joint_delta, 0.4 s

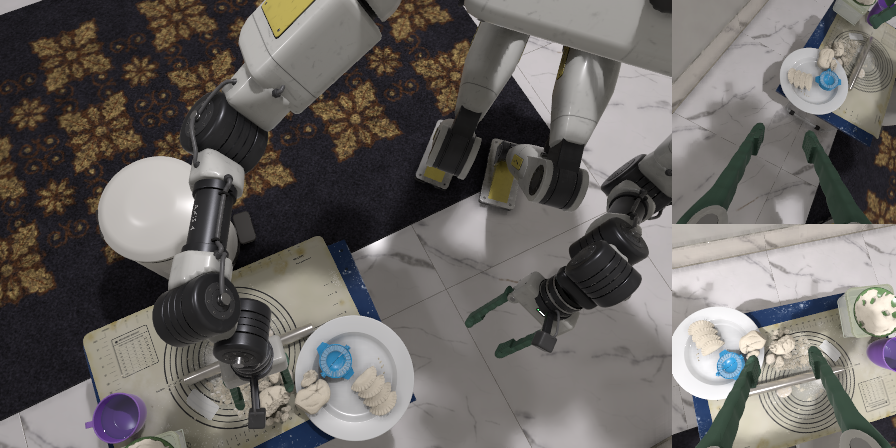R joints 102 33 -43 74 -81 -38 69, 807 -309 445, 32 12 -94, 62 -77 12, 75. L joints 46 -3 -29 126 3 -97 1, 572 49 457, 41 -29 -87, -44 -89 9, 60. Torso joints 35. Camera 730 -208 1330, -29 -9 -95, -34 94 1

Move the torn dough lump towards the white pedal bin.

R492495516499495490494500 L497497504498488502507500 T491
